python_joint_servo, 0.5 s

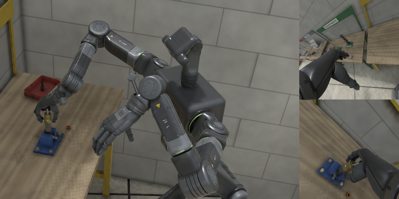R joints 118 61 -124 118 -124 72 -87, 481 -320 139, 0 0 -100, 88 -48 0, 37, tips 15 21 125, 24 73 126, 6 73 125, -10 40 66, -22 39 59. L joints 111 49 -52 105 83 -115 51, 418 245 458, 0 0 -100, -100 0 0, 96, tips 15 12 123, 21 -106 124, 4 -106 125, -13 -107 122, -28 -104 102. Torso joints 277. Base. Camera 852 1203 1381, -40 -71 -58, -90 43 10
right.servo_j([2.056, 1.063, -2.172, 2.051, -2.161, 1.249, -1.523])
right.gripper.move(0.037)
right.move_thumb(0.015, 0.021, 0.125)
right.move_index(0.024, 0.073, 0.126)
right.move_middle(0.006, 0.073, 0.125)
right.move_ring(-0.010, 0.040, 0.066)
right.move_little(-0.022, 0.039, 0.059)
left.servo_j([1.941, 0.852, -0.914, 1.829, 1.457, -2.012, 0.885])
left.gripper.move(0.096)
left.move_thumb(0.015, 0.012, 0.123)
left.move_index(0.021, -0.106, 0.124)
left.move_middle(0.004, -0.106, 0.125)
left.move_ring(-0.013, -0.107, 0.122)
left.move_little(-0.028, -0.104, 0.102)
torso.move(0.277)
base.move(0.000, 0.000, 0.000)

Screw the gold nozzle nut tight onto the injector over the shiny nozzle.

right.servo_j([2.056, 1.063, -2.172, 2.049, -2.160, 1.250, -1.520])
right.gripper.move(0.012)
right.move_thumb(0.015, 0.027, 0.125)
right.move_index(0.024, 0.064, 0.126)
right.move_middle(0.007, 0.065, 0.126)
right.move_ring(-0.010, 0.040, 0.065)
right.move_little(-0.021, 0.039, 0.059)
